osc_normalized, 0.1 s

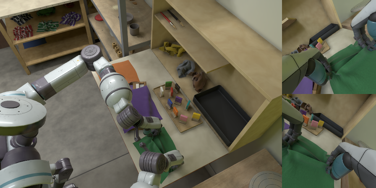R 700 -319 21, -1 0 -100, 100 -3 -1, 0, tips 24 52 150, 30 71 153, 6 73 154. L 698 -130 20, 0 0 -100, -100 2 0, 0, tips 22 -51 151, 30 -70 153, 6 -70 153. Base. Camera 418 -595 1088, 26 55 -80, 90 -43 0

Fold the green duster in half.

[-0.002, -0.003, 0.017, 0.000, -0.003, 0.007, 1.00, 0.000, 0.000, 0.000, 0.000, 0.000, 0.000, 0.000, 0.000, 0.000, 0.000, 0.002, 0.016, -0.002, -0.003, 0.007, 1.00, 0.000, 0.000, 0.000, 0.000, 0.000, 0.000, 0.000, 0.000, 0.000, 0.000, 0.000, 0.000]
